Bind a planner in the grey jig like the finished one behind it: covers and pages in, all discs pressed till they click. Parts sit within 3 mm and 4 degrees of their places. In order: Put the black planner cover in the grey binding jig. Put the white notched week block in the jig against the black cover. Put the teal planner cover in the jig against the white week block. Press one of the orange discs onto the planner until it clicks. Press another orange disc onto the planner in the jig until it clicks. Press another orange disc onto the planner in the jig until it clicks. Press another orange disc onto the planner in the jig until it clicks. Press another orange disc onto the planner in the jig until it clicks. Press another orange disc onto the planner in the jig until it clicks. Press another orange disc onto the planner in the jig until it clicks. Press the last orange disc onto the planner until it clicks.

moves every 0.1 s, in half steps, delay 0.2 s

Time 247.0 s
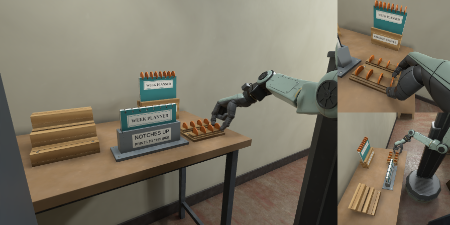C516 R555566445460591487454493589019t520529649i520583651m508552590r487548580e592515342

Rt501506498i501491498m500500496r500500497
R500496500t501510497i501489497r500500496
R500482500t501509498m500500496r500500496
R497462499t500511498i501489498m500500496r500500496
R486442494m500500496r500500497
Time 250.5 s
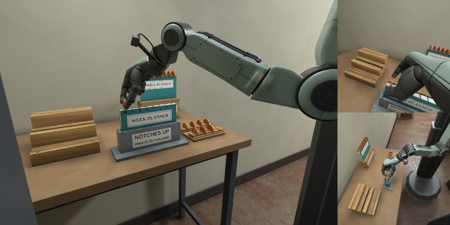C516 R466530400457590490454488588018t520530648i520581650m508554576r487551567e579514344

R500510500
R500506500
R502506499t500510498i502489497r500501500
hold
hold
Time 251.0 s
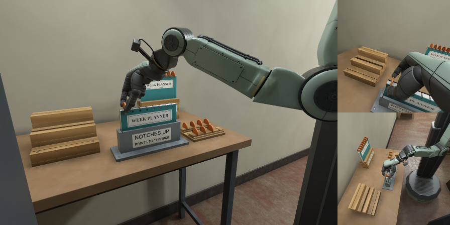C516 R466532400457590490454488588019t520530648i520581650m508554576r487551567e580514344

R500508500t500513498i502487497
R500510500t501521495i503479494m500499501r500500501
R501514497t501525493i504475492
R501520497t501525493i504474492
R501522497m500501499
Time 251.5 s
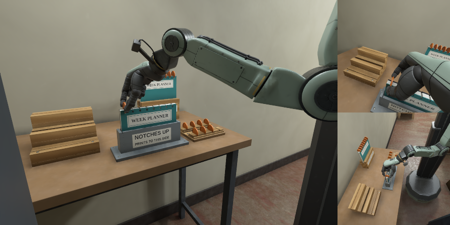C516 R466533400457590491454488588017t520530648i521580650m508554577r487551568e580514344

Rr500500499
hold
hold
Rt501530490i504468488
R501522497t502531490i505467488
R501526497
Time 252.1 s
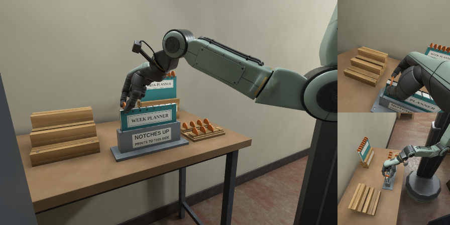C516 R466533400457590491454487588018t520531648i521581650m508554576r487551567e580514344

R501528497t501531490i505466487
Rt502528491
Ri499480491
hold
hold
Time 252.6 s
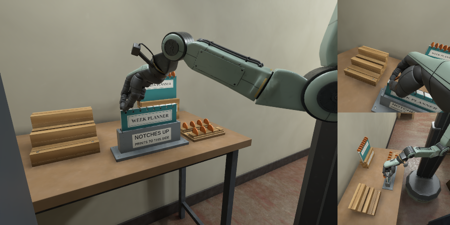C516 R465535400457590491454487588000t521549644i524566647m508554576r487551567e581514343

hold
hold
hold
hold
hold
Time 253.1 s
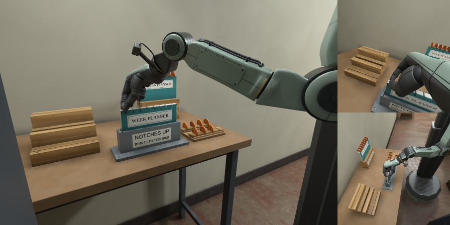C516 R465535400456590491454487588000t521549645i523565647m508554576r487551567e581514343

hold
hold
hold
hold
hold
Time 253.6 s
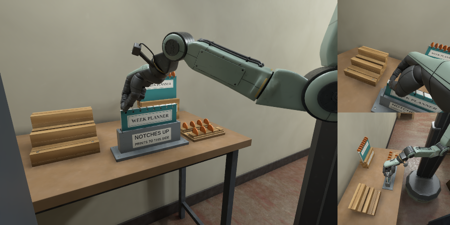C516 R465535400456589491454487588000t521549645i523565647m508554576r487551567e581514343

hold
R504520498
R504522498
R504524498
R504526498
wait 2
R504528498
R505532497
R505534497
R505536497
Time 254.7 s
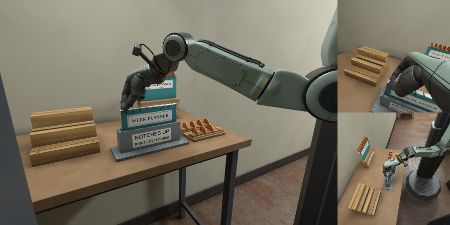C516 R465535400456589491454486588000t522549645i523565647m508554576r487551567e581514343

hold
hold
R504526498t500511495i502486493m500499501r500500501
R502516499t499492501i499504500m500498504r500498505
R502506499t498473504i497527504m500500507r500497508
R500494500t498468504i496532504m500499508r500499507
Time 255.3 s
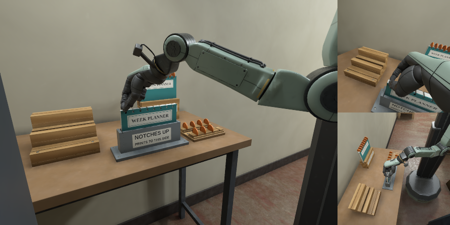C516 R465535400455589491454486588000t522549645i523565647m508554576r487551567e581514343

R500482500t498468503i496535502r500499507
R503468501t499484501i498514500m500500507r500499505
R515462508t500494500i500503499m500500505
R531458518i500498500r500500501
R552464527
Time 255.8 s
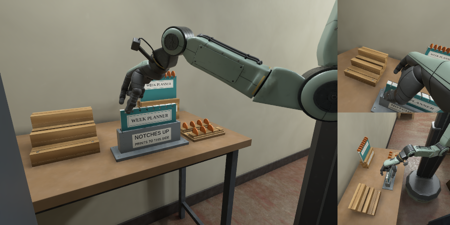C516 R466531400458590490454488588045t519513649i519602650m508552586r487548578e580514344

R565476536
R562484534
R552486527
R537490520
R522494512
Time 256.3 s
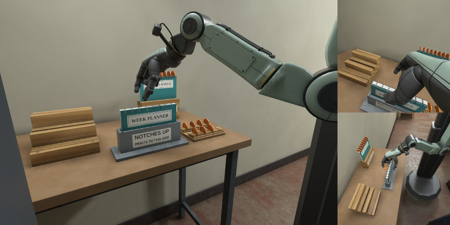C516 R480522407457590490454488588045t520513648i519600650m508552589r487548579e584514343

R510496506
hold
hold
hold
R512508505
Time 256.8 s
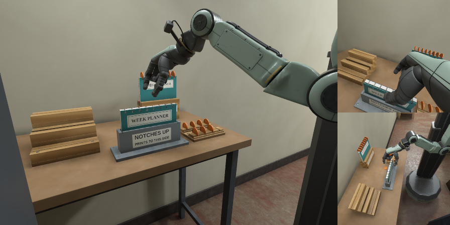C516 R485521411458590490454488588045t520513648i519600650m508552589r487548579e586515343

R530516514
R548526523
R562532529
R574538535499500498500
R580542538
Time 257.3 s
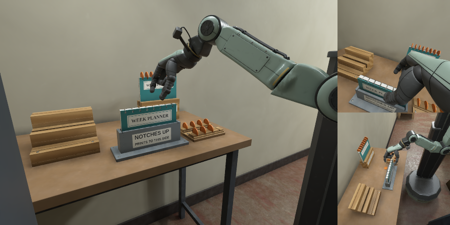C516 R493525414458590490454488588045t520513648i519600650m508552589r487548579e589515340

R583544541497500499500
R582544542
R583544541498502496500
R583544541
R582544539
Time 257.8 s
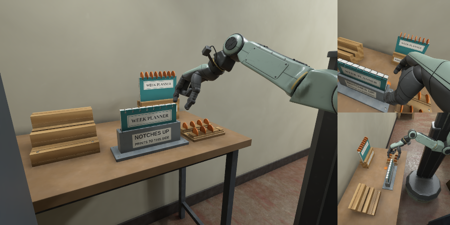C516 R516537425458590488454490588045t520513648i519600650m508552589r487548579e594515334

R581544540499500498500
R581544540498500496500
R578544539498500496500
R562550529
R541552519
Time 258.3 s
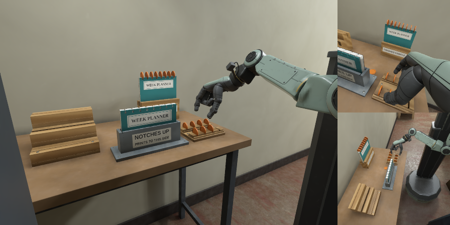C516 R539549436459590487454492588045t520513648i519600650m508552589r487548579e592515334

R519544511
R505530502
R500516500
hold
hold
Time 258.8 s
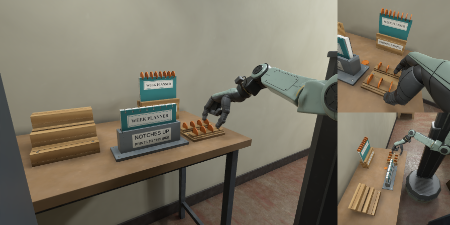C516 R546560440460591487454492588045t520513648i519600650m508552589r487548579e592515337

hold
R500514500499500498500t500504500i501496500
R498528501t500508500i501493500
R498528501t500510500i500490500
R500520500t500511500i500490500
R502512499t500510500i500489500
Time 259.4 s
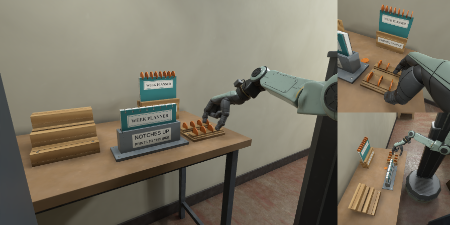C516 R546563440461591486454493588039t520516648i520597650m508552589r487548579e592515337

Rt500509500i501489500
Rt500508500i500495500
Rt500498500
Rt500500499i500496499
Rt501504498i501492498m500500497r500501497
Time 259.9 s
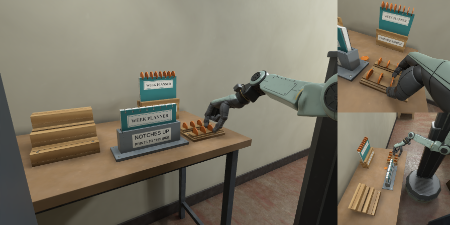C516 R546566440461591487454493588019t519530649i520583650m508552589r487548579e592515337

R500496500t501509498i501490498m500500496r500500496
R500482500i501492498m500500496
R497464499t501509499m500500496r500500497
R491442496i501492499m500500496r500500497
R482426491m500500496r500500497
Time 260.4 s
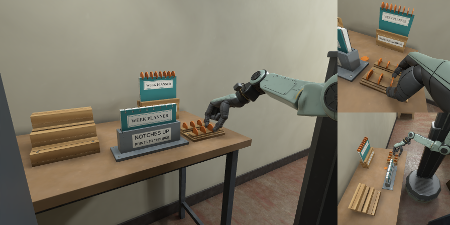C516 R546565440461591486454493588018t520529648i520580650m508552586r487548576e592515337

R465420484i501491498m500500496r500501497
R450418476m500500496r500501497
R441418472501500502500
R437420469t500509498m500501497r500501497
R432428467
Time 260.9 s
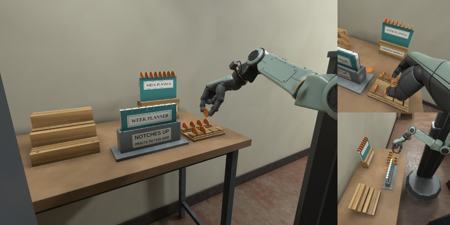C516 R539545436461591487454493588018t520529648i520580650m508553579r487549571e592515336

R426436464
R418448461502500504500m500501499r500502499
R414460458
R411470457
R410480456501498502500
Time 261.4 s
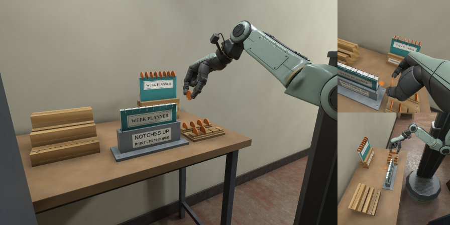C516 R519526427460591489455491589019t519529648i520581650m508554576r487551568e592515338

R408488455
R405494454
R405496454502500504500
R407498453
R407496453
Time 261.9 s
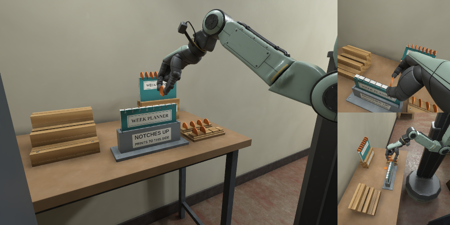C516 R493521415460591489454490588019t519530648i520581650m508554576r487552568e587515342

R410500456501498502500
R426516465
R450534476501500502500
R475538486
R491530496501500502500
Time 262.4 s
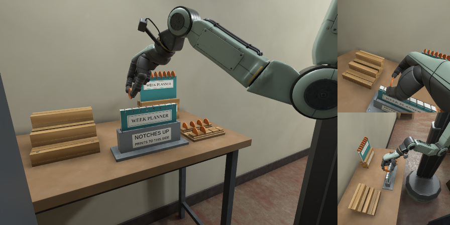C516 R469522403459591490454489588019t519530648i520581650m508554576r487552568e577514346

R500516500
hold
hold
hold
R502506499
